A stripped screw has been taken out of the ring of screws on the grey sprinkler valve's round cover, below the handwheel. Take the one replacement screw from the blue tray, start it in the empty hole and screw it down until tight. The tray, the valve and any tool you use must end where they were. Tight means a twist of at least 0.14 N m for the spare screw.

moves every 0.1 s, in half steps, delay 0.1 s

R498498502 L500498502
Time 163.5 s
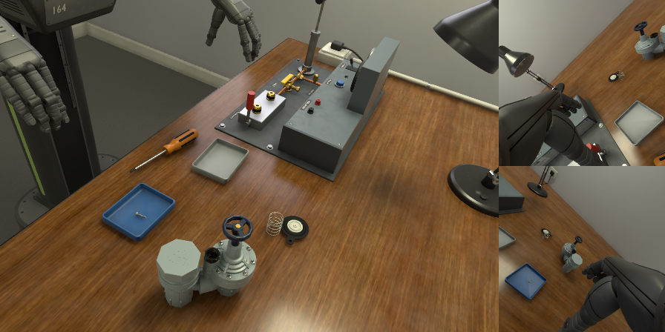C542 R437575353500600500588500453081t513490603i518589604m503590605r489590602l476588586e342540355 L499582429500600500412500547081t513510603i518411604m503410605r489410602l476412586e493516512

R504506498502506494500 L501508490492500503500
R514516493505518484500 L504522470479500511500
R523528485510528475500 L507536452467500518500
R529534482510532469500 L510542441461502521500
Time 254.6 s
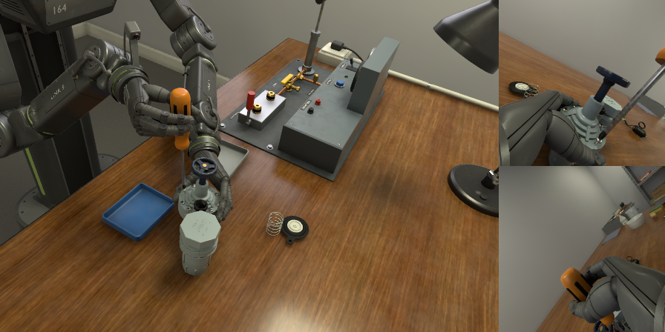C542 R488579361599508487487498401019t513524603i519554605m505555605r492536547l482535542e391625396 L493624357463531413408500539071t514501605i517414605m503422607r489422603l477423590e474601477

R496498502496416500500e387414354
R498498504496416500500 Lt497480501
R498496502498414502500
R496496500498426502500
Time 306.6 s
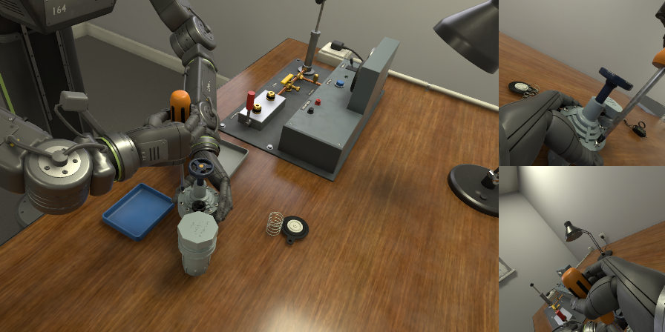C542 R485580365513513598599495488011t513529603i520552605m505553605r492535552l483533547e390555346 L493624357463531413408501540071t511501604i518414605m504422606r489423603l477423590e474601478

R498500502502558498500
R498500504502562498500 Lt503480502i498508502m499514499
R500500504502562498500t501518493r500501498l500501498
R498500504502558500500
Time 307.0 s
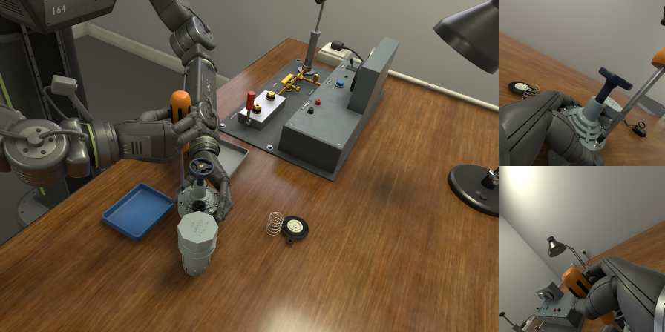C542 R486580365543511590590494458011t514529603i520552605m505553605r492535550l482533545e378557345 L493624357463531413408501540072t512502605i518413605m503422606r489423603l477423590e474601478

R500500504502554500500
R503502508502544502500r500501498l500501499
R501504508502534502500
R501502514502522502500e480622533
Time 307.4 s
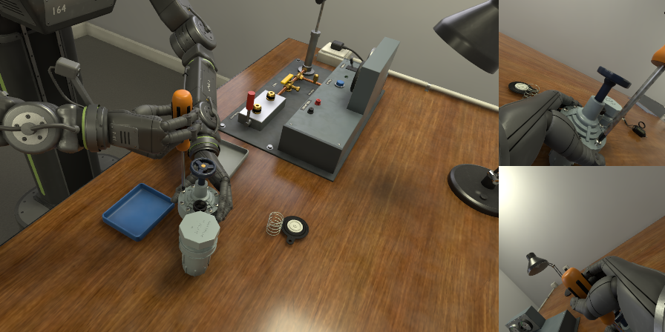C542 R488580365567510574574494434011t514529603i520552605m505552605r492537548l482534543e368564346 L493624357463531413408501540072t513502605i518413605m503421607r489423603l477423590e474601478

R496502506502520502500e485642549
R492502499502520500500
R490504493502524500500
R492504495504534498500 Lt500479501
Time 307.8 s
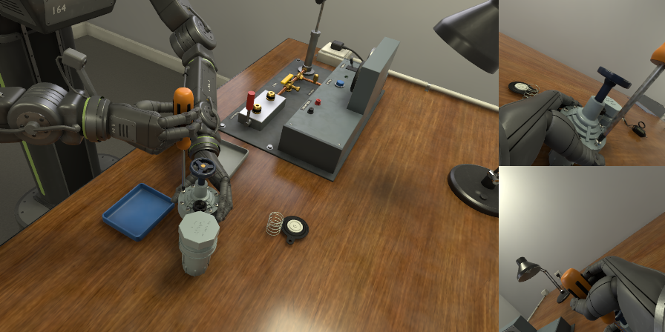C542 R488580366574511566567495426011t513528603i520551604m505552605r491537548l482535543e366584352 L493624357462531413408501540072t513502605i518413605m503421607r489423603l477423590e474601478

R496504498504546498500
R498502496504556498500
R498502494504562498500
R498502496504564498500
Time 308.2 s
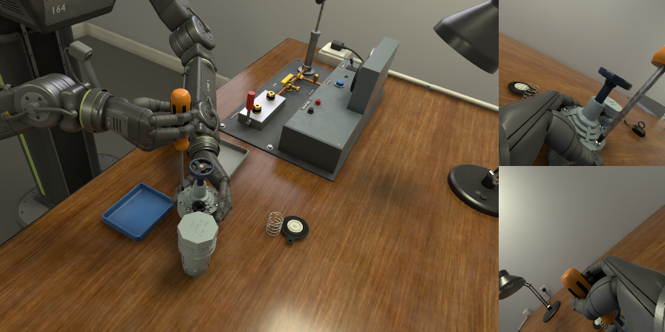C542 R487580365587511548548495413011t513529603i520551604m505552605r492537548l482535543e369606366 L493624357463531413408501540072t512501605i518413605m503421607r489423603l477423590e474601477

R498502498504564498500
R500502500504564498500e585572636
R500502500504564498500e579548613
R500502500504564500500e571528587
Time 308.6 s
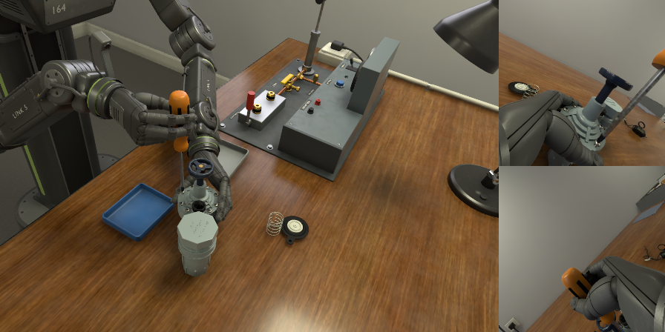C542 R488581363598509516516496401011t514529603i520551604m505552605r492537548l482535543e381623388 L493624357463531413408501540072t511501605i518413605m503421607r489423603l477423590e474601477

R500500502504564500500t500518493e564512560
R502500502504562498500e560502540
R502500504502560498500e562496534
R500500504502546498500
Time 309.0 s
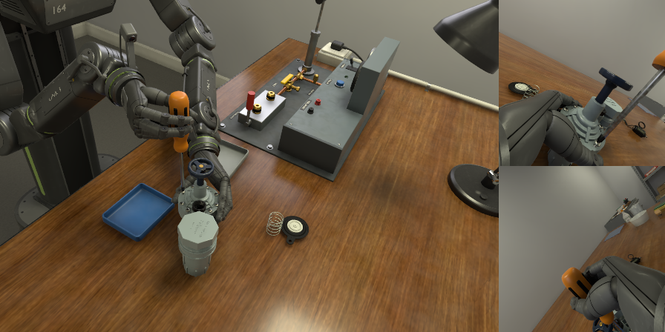C542 R488581362598509482482498402011t513529603i520552604m505552605r492537548l482535543e391626400 L493624357463531413408501540072t511501605i518413605m503421607r489423603l477423590e474601477

hold
R500500502500514498500 Lt503480501
R500500502
hold
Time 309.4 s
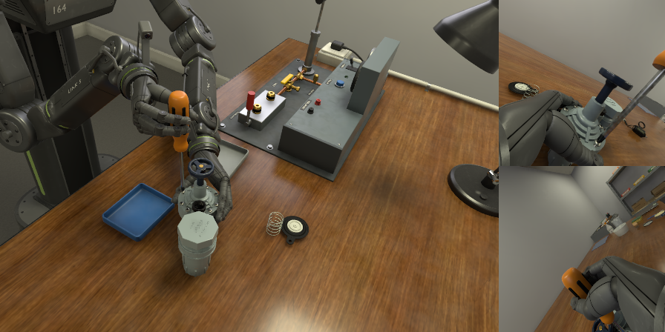C542 R488580361594509466466499406011t513529603i520552604m505552605r492537548l482535543e397626403 L493624357463531413408501540072t511501605i518413605m503421607r489423603l477423590e474601477

hold
Rt500517494
hold
R500496502
Rt500511497i499494498m500494497
R500494502t500502500i500499500m500499500
